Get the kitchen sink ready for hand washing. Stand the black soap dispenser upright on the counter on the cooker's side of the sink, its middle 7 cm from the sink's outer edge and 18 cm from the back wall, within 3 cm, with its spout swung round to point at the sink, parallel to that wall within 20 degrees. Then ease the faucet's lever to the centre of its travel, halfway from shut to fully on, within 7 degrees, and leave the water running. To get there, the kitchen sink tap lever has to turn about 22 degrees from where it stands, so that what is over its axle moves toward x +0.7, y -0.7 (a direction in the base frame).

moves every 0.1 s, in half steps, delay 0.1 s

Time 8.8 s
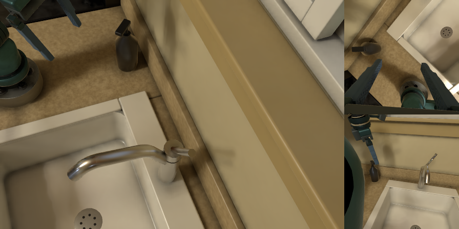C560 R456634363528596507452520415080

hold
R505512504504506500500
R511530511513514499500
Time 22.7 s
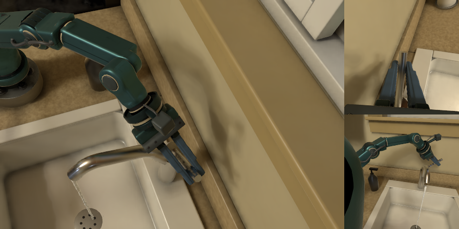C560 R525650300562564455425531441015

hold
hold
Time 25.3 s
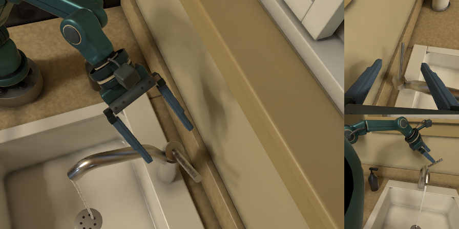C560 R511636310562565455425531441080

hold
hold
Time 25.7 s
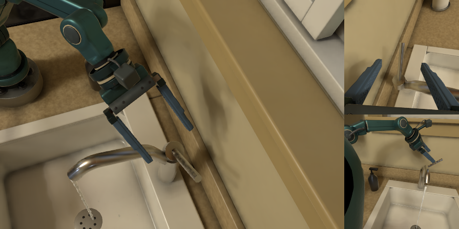C560 R511636310562565455425531441080

hold
hold
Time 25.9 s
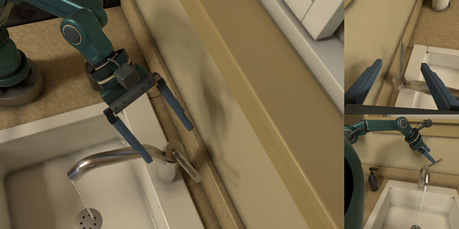C560 R511636310562565455425531441080

hold
hold
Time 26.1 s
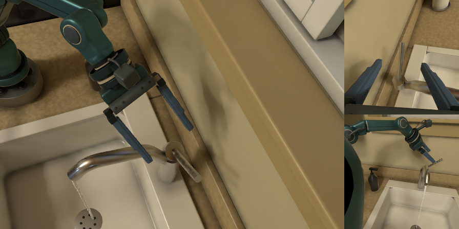C560 R511636310562565455425531441080

done
